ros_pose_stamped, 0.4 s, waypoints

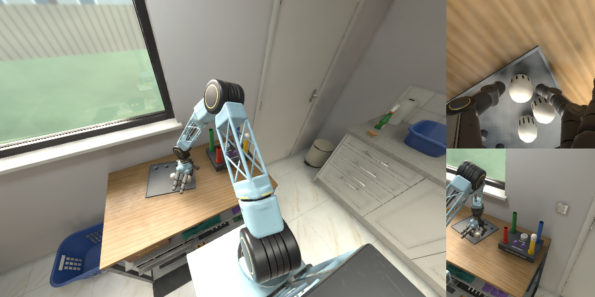R 686 124 47, -3 5 -100, -68 73 6, 56, tips 0 -41 176, 30 124 157, 0 39 178, -30 121 160. Base. Camera 15 168 938, 65 -31 -69, -43 -90 0
pose: {position: {x: 0.6863, y: 0.1239, z: 0.0472}, orientation: {x: 0.367, y: -0.930, z: -0.029, w: 0.005}}
gripper: {position: 0.0559}
thumb: {thumb_x: 0.0000, thumb_y: -0.0405, thumb_z: 0.1757}
index: {index_x: 0.0303, index_y: 0.1244, index_z: 0.1570}
middle: {middle_x: 0.0000, middle_y: 0.0387, middle_z: 0.1783}
ring: {ring_x: -0.0303, ring_y: 0.1210, ring_z: 0.1603}
base: {forward: 0.0000, left: 0.0000, turn_left: 0.000}

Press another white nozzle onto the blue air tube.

pose: {position: {x: 0.6864, y: 0.1236, z: 0.0454}, orientation: {x: 0.367, y: -0.930, z: -0.028, w: 0.004}}
gripper: {position: 0.0563}
thumb: {thumb_x: 0.0000, thumb_y: -0.0411, thumb_z: 0.1759}
index: {index_x: 0.0303, index_y: 0.1242, index_z: 0.1571}
middle: {middle_x: 0.0000, middle_y: 0.0386, middle_z: 0.1784}
ring: {ring_x: -0.0303, ring_y: 0.1253, ring_z: 0.1561}
